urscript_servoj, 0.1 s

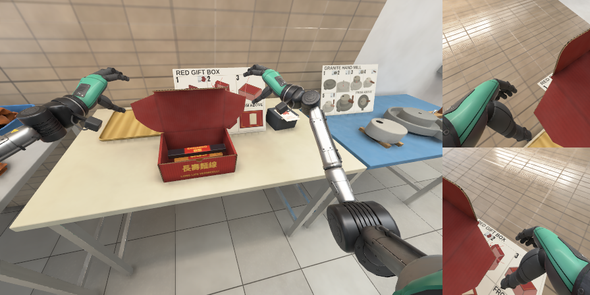R joints 46 25 0 80 80 -39 -48, 730 -262 242, 74 39 -55, 49 25 84, 89, tips 15 -5 125, 21 99 125, 4 99 125, -12 100 122, -27 98 106. L joints 70 53 -60 88 -16 -4 88, 724 185 243, 76 -37 -54, -48 25 -84, 87, tips 15 4 125, 21 -98 125, 4 -98 125, -13 -98 121, -27 -97 106. Torso joints 212. Base. Head -12 32. Camera 161 -19 469, 73 -18 -66, -21 -98 3
servoj([0.8075, 0.4307, -0.0011, 1.4024, 1.3911, -0.6820, -0.8390]) # right
rq_move(19) # right
set_thumb([0.015, -0.005, 0.125]) # right
set_index([0.021, 0.099, 0.125]) # right
set_middle([0.004, 0.099, 0.125]) # right
set_ring([-0.012, 0.100, 0.122]) # right
set_little([-0.027, 0.098, 0.106]) # right
servoj([1.2210, 0.9213, -1.0555, 1.5434, -0.2849, -0.0651, 1.5384]) # left
rq_move(25) # left
set_thumb([0.015, 0.004, 0.125]) # left
set_index([0.021, -0.098, 0.125]) # left
set_middle([0.004, -0.098, 0.125]) # left
set_ring([-0.013, -0.098, 0.121]) # left
set_little([-0.027, -0.097, 0.106]) # left
set_torso([0.212])
set_base([0.000, 0.000, 0.0000])
set_head([-0.2099, 0.5571])

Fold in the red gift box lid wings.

servoj([0.8472, 0.3895, -0.0213, 1.3402, 1.4048, -0.6609, -0.8966]) # right
rq_move(20) # right
set_index([0.021, 0.098, 0.125]) # right
set_little([-0.027, 0.100, 0.105]) # right
servoj([1.2204, 0.8459, -1.0378, 1.4747, -0.3054, -0.0529, 1.5168]) # left
rq_move(19) # left
set_thumb([0.015, 0.005, 0.125]) # left
set_ring([-0.013, -0.099, 0.121]) # left
set_little([-0.028, -0.099, 0.105]) # left
